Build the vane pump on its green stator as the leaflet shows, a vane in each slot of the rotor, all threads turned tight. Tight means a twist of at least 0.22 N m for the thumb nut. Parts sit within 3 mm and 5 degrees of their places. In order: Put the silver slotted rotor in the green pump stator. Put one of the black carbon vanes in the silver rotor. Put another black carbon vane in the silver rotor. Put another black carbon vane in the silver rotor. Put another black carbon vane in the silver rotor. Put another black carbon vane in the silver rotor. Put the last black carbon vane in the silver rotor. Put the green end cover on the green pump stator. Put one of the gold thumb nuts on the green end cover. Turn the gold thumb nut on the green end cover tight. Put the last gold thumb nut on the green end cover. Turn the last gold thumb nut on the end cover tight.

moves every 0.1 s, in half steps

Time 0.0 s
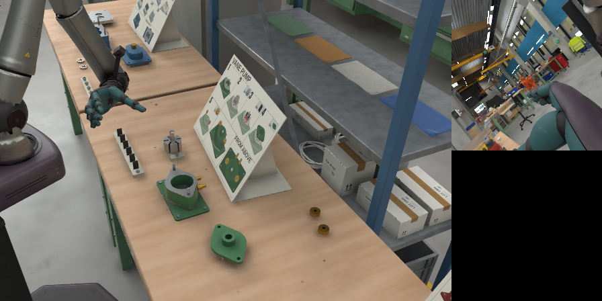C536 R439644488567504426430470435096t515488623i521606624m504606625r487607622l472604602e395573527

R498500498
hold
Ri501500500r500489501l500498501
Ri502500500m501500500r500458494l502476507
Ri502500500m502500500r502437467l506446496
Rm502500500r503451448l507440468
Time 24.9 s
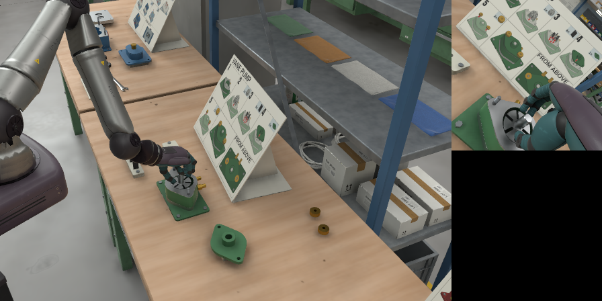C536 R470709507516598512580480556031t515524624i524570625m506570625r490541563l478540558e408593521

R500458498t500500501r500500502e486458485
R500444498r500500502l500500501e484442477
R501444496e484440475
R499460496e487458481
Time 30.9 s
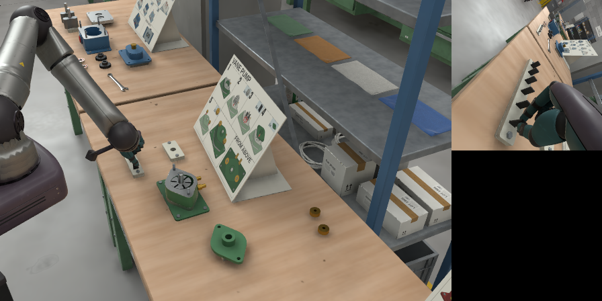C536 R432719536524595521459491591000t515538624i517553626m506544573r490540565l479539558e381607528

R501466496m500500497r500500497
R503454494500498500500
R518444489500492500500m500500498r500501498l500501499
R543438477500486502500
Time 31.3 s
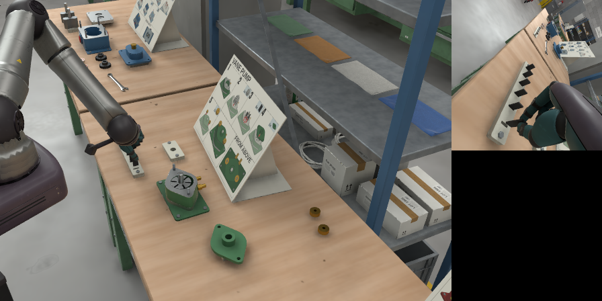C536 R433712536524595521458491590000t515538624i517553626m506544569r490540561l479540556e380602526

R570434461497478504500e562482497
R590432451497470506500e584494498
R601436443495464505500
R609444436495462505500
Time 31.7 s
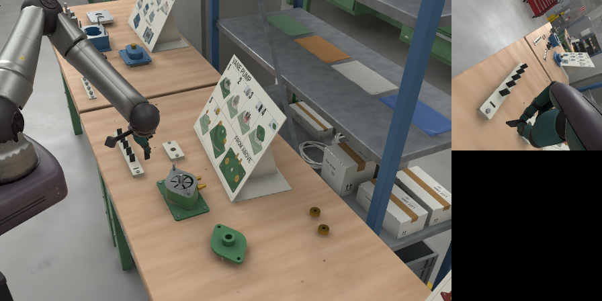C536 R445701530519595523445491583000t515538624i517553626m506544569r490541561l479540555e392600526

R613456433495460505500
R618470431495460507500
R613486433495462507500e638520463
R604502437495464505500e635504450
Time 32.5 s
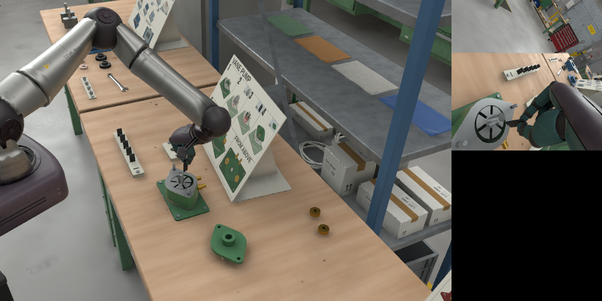C536 R474700513505597524420490559000t515538624i517553626m506544569r490541561l479540555e428605516

R500510498
hold
hold
hold
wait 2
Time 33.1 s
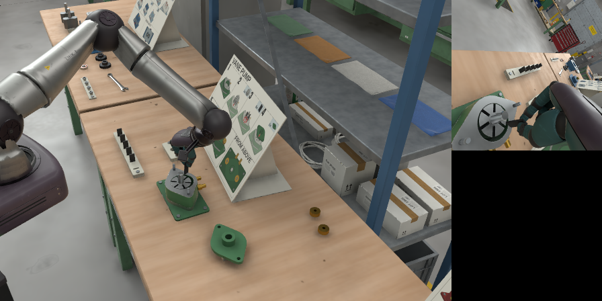C536 R474701513506597524420491559000t515538624i517553626m506544569r490541561l479540555e429605516

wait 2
R498506498500502500500
R496514497500506500500
R497518495500508500500
R497518495
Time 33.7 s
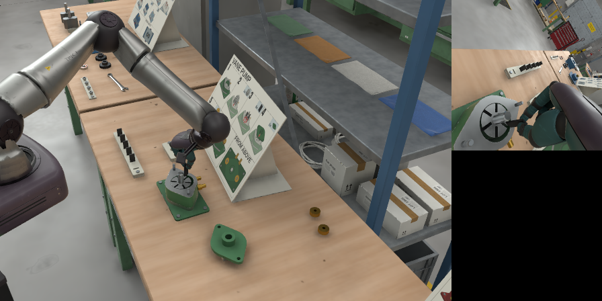C536 R474703513506597523421491561000t515538624i517553626m506544569r490541561l479540555e429606516

R497518495
R498518498500502500500
R498520498
R499522496
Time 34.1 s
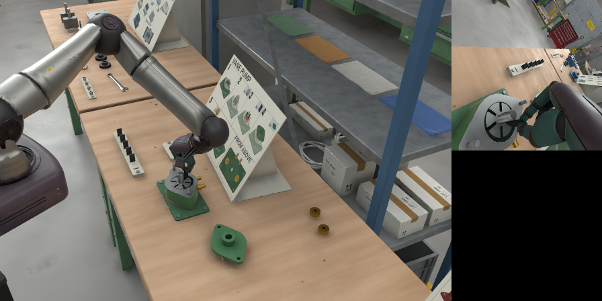C536 R474707512507597523422491562000t515538624i517553626m506544569r490541561l479540555e430608516

R497528495
R499530496
R498522498
R500512498
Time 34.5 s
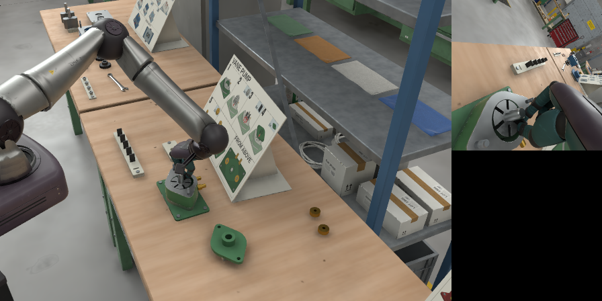C536 R474711512507597523422491562000t515538624i517553626m506544569r490541561l479540555e431611516

hold
hold
Rt500503499i500497499
Rt500501500i500499500
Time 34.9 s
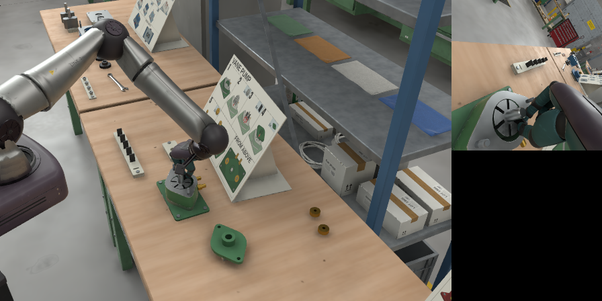C536 R474711512507597523422491562000t515538624i516554626m506544569r490541561l479540555e431611516

Rt500499500i500501500
Rt500496500i500503500
Rt500494500i500505499
Rt500492500i499508499m500500502r500500502l500500502
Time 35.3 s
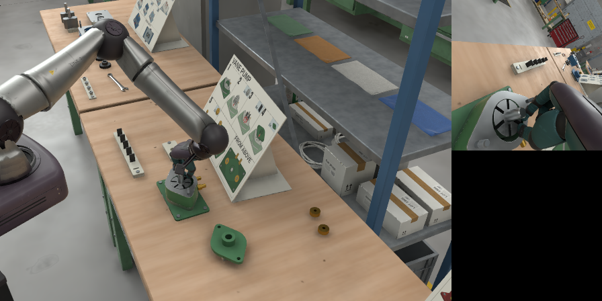C536 R474711512507597523422491562000t515536623i516557625m506544569r490541561l479540555e431611516

Rt500491501i499506500r500499503l500499503
Rt500492501i499503500m500500502
R498496498t501493501m500500502r500500502l500499502
R498478498t501494501m500500502r500500502l500500502
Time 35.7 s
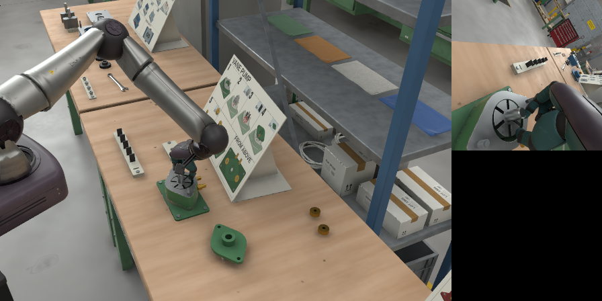C536 R474711512507597523422491562010t515528624i515562625m506544572r491540564l479539558e431611516

R496458501t501499501m500500502
R480446513502506498500t500504500m500500502
R456450529502512498500t500505500e444452519
R426466550503522496500e418450526
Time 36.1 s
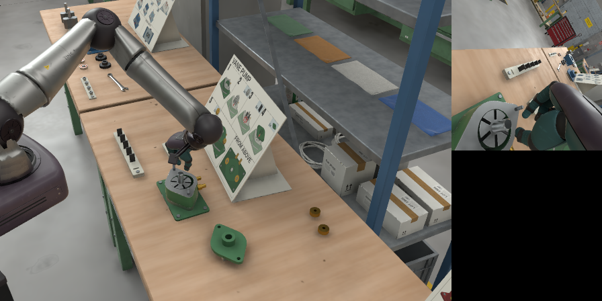C536 R470703515508597524425491565008t515530624i515562625m506544574r491540565l478539560e427605517

R403486564503528496500e397452531
R390504574505532495500e387456529
R385514575505532495500e384464524
R385522575505532495500
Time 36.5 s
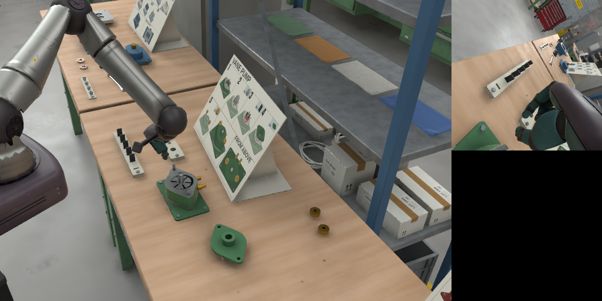C536 R453704528515596524437491577007t515531625i515562625m506544574r491540565l478539560e409597522

R387528576505532495500
R390532574505534497500
R392534570503532496500e394488504
R408538559503526496500e408502504
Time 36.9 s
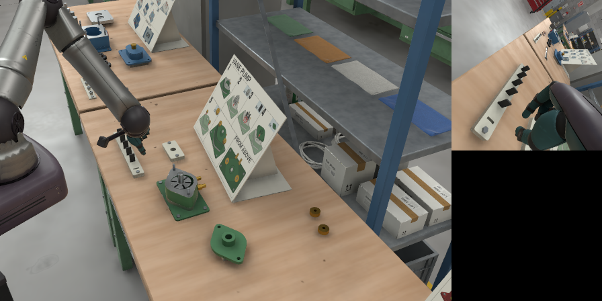C536 R435709541522595522452491587007t515531625i515562625m506544574r491540565l478539560e391593524

R429542544503520496500
R457548527
R480546513502506498500
R493534503
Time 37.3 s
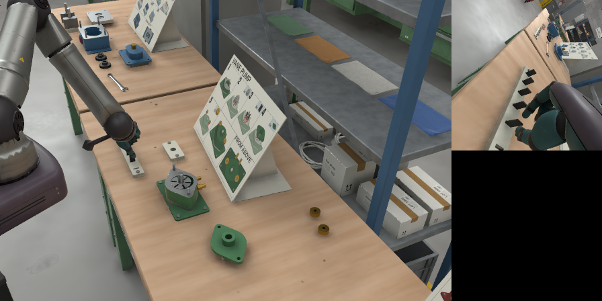C536 R428717545525595521458491590007t515531625i515562625m506544574r491540565l479539560e383597525

hold
hold
hold
hold
Rt499505500i500496500
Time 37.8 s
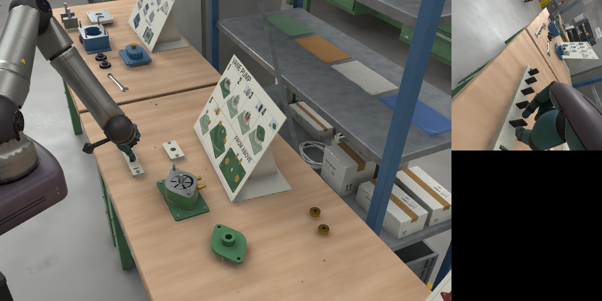C536 R428719546525594522458490590007t515531625i515562625m506544574r491540565l479539560e383599526

hold
Rt500505500i501496500
Rt500505500i500496500
Rt500505500i500496500
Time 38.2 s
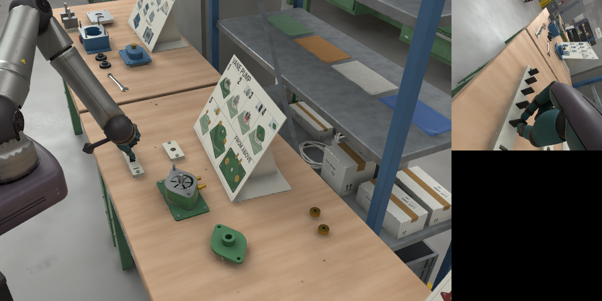C536 R428719546525594522458490590000t515538625i516557625m506544574r491540565l479539560e383599526

Rt500505500i500496500
Rt500502500
Rt501505498i501495498m500500499l500500499
R500494498m500500497r499500498l500500497
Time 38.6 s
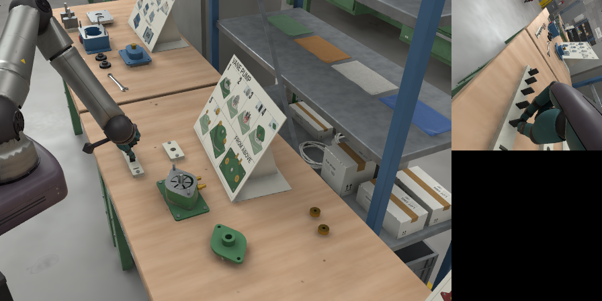C536 R428719546525594522458490590000t515539625i516555625m506544573r491540565l478539559e383599526

R500484498t501507498i501495499r500500497
R501470496i501495499m500500497r500500497l501500497
R501456496t500506499m500500497r500501498l501501498
R513446484500496500500e500460486
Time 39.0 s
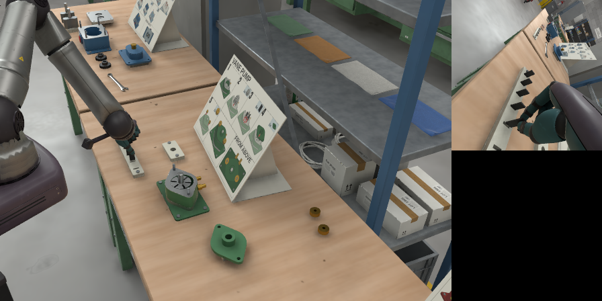C536 R428714545525594522458490590000t515540625i517555626m506544569r490541562l479540556e383596525

R533444463500488500500e518466489
R553444440500480500500
R570446423500474500500
R580446413500472502500
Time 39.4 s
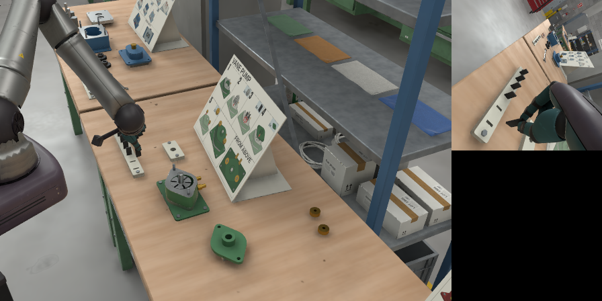C536 R437705536523594524448491585000t515540625i517555626m506544568r490541562l479540555e389591523

R585448407500470502500e593500492
R586452405500468502500e595508490
R588460402500466502500e604522488
R591470400500466502500
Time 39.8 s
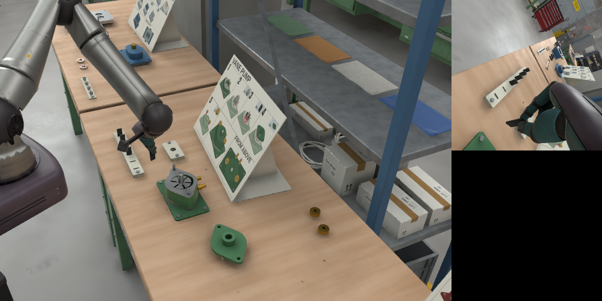C536 R450697521517594528434490574000t515540625i517555626m506544568r490541562l479540555e404591521

R593482398500466500500
R588494404500468500500
R578508412500470500500
R558524433500478502500e589530467
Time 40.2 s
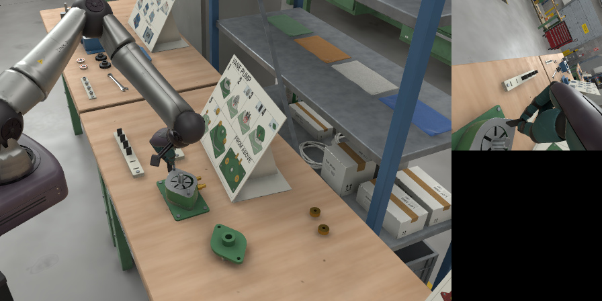C536 R464696506512594531421490561000t515540625i517555626m506544568r490541562l479540555e422597517

R534538459500486502500e566524473
R516538480e540516483
R503526492
hold
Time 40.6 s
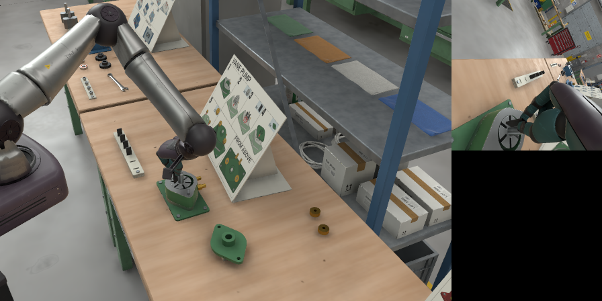C536 R467702503510594531419489557000t515540625i517555626m506544568r490541562l479540555e431601513

Rt502506498r500500499
hold
hold
R500504498500506502500
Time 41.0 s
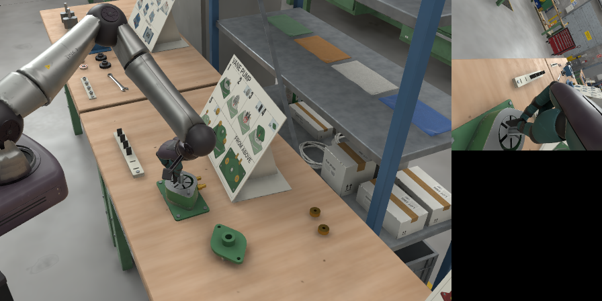C536 R467702503510594531419490558000t515540625i517555626m506544568r490541561l479540555e431601513

R502508498501512504500
R502512498501514504500
R502514498501512504500
R500516498
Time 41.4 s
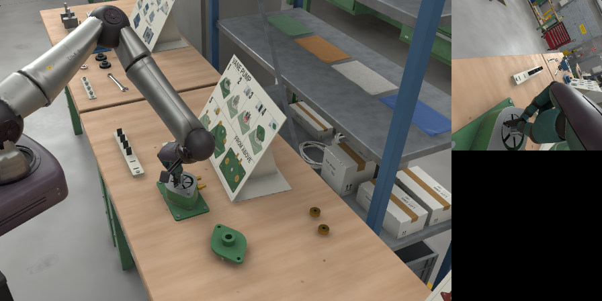C536 R468704503510595531423487563000t515540625i517555626m506544568r490541561l479540555e433602512

R500516498
R498520498
R498522498
R498528498
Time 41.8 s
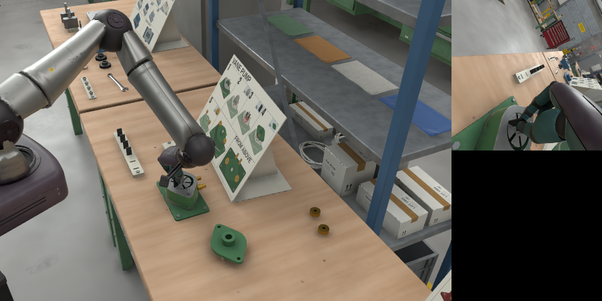C536 R468708503510595531424487564000t515540625i517555626m506544568r490541561l479540555e434604512

R500530498
R500522498
hold
hold
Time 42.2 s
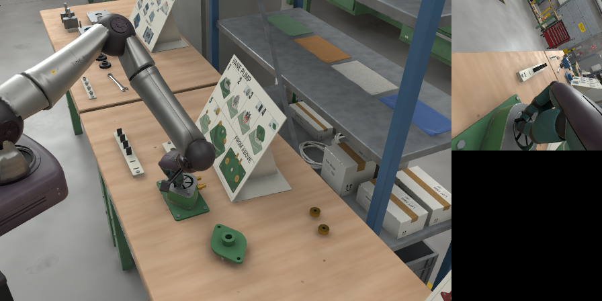C536 R468711503510595531424487564000t515540625i517555626m506544568r490541561l479540555e436607512

R498502498
hold
hold
Rt501502499i500497499
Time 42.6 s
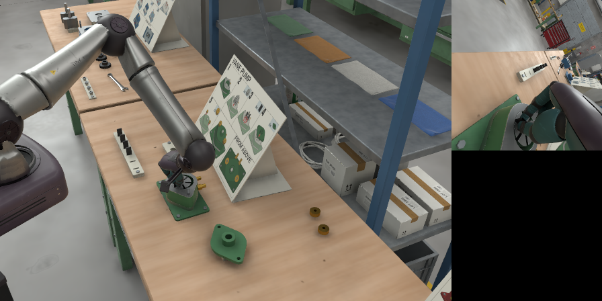C536 R468711503510595531424487564000t515540625i517555626m506544568r490541561l479540555e436607512

Rt501500500i500499500
Rt500498500i500502500
Rt500496500i500504500
Rt500490500i499508499m500500502r500500501l500500501
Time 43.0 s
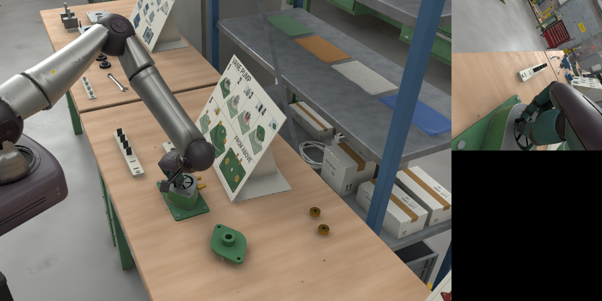C536 R468711503510595531424487564000t515539624i516558626m506544568r490541561l479540555e435607512

Rt500489500m500499503r500500502l500499502
Rt500489500i499503499m500499503l500499503
Rt501491500i500499500m500500502r500500502
R500490498t502493501m500500502r500500502l500500502
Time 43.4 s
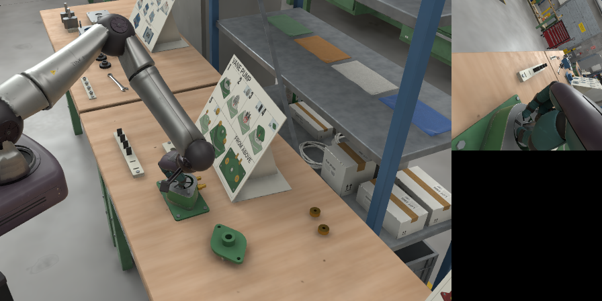C536 R468711503510595531424487564008t514530623i516563625m506543572r490541564l479539558e435607512

R500468498m500500502r500500502
R490452508500502500500t501498501r500500502
R475446526500508498500t500504500
R452458553500514498500e433450525
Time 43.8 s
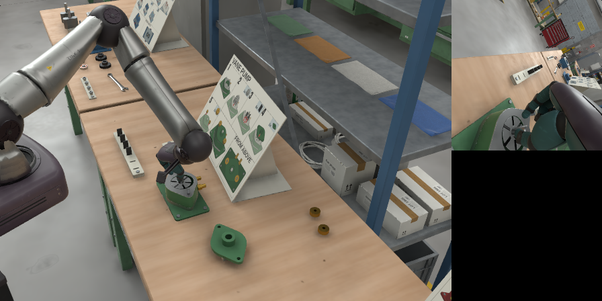C536 R466704505511595531425487565009t516529624i516562625m507543574r490541566l479539559e432601513

R432474575500520498500t499504500e411454533
R417490593500522498500
R409502600500524498500
R407510602500526498500t500501500
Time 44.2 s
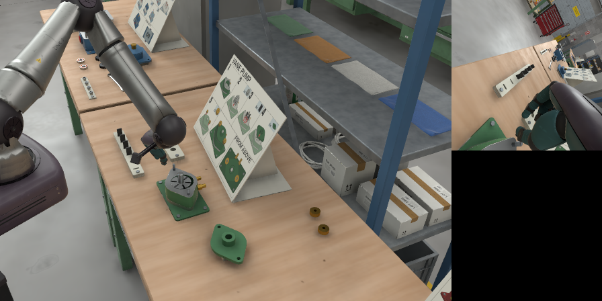C536 R453703521516594529434488574006t515531624i516562625m507543574r490541566l479539559e417594518

R407516602498526498500
R407522602498526498500e394478516
R409526602498526498500e394486514
R409526600500526498500e399492511
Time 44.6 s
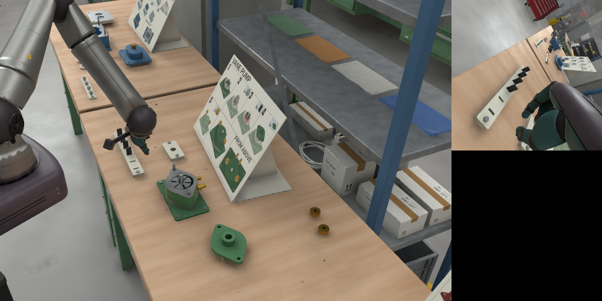C536 R438707538521595525446490583006t515532624i516562625m507543574r490541566l479539559e400589521

R412526598500526498500m500500501e404494505
R420530587500524498500
R435536572500518498500
R453542549500512498500
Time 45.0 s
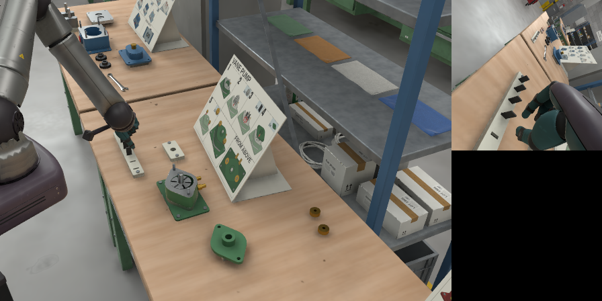C536 R426712552525594522457491590006t515532624i516562625m507543574r490541566l479539559e386589522

R475546526
R488540510
hold
R498510498
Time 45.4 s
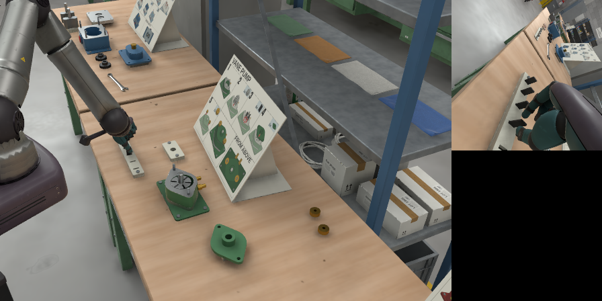C536 R424718555526594521458491590006t515532624i516562625m507543574r490541566l479539559e383594524

hold
hold
hold
Rt500505500i500495500
hold
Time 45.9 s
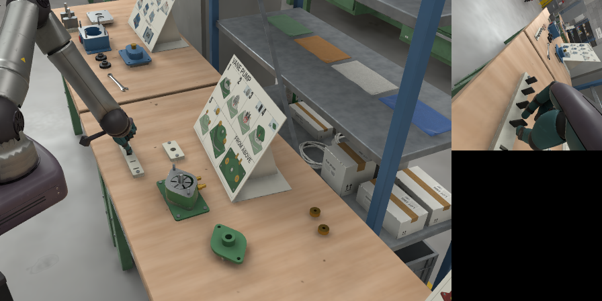C536 R424719555526594521458491590002t515534624i516559626m507543574r490541566l479539559e383595524

Rt500505500i500495500
Rt500505500i501495500
Rt500504500i501495500
Rt500505500i501495500
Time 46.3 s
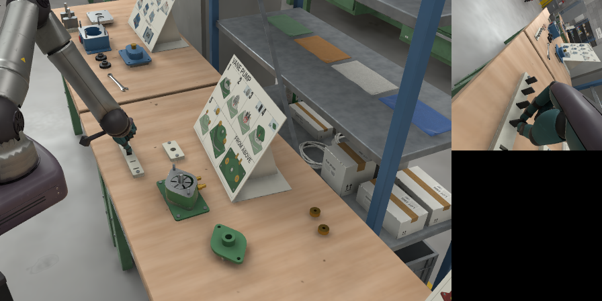C536 R424719555526594521458491590000t515538625i516555626m507543574r490541566l479539559e383595524

R500492498t500503499i500496499m500500499
R500484498t500504498i500495498m500500497r500500498l500500498
R502470498500502500500r500500497
R503456496t501505498m500500497l500500497e491462484
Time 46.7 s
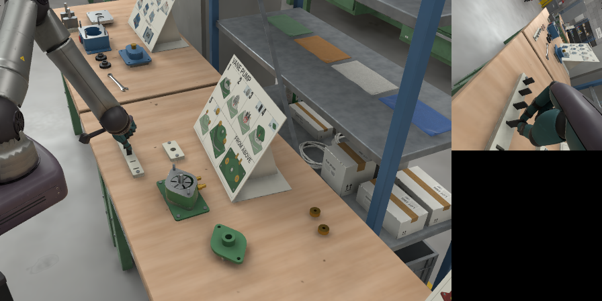C536 R424716555526594521458491591000t515539624i516554626m507543572r490541564l478540557e383593524

R515448484500506500500m500500497r500500497e497456481
R537446464500510502500e514458480
R563450442499518504500e536462482
R582452427499522504500e550466482
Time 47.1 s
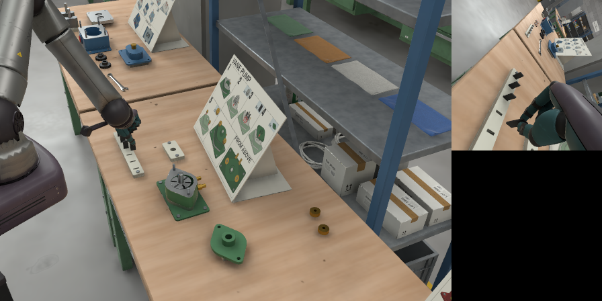C536 R430707549526595519465491593000t515539624i516554626m507543569r491541561l478539556e385586520

R591454421499524504500e558468482
R594454417499526504500e563470478
R596456413499528504500e565474479
R598460414499528504500e565478479
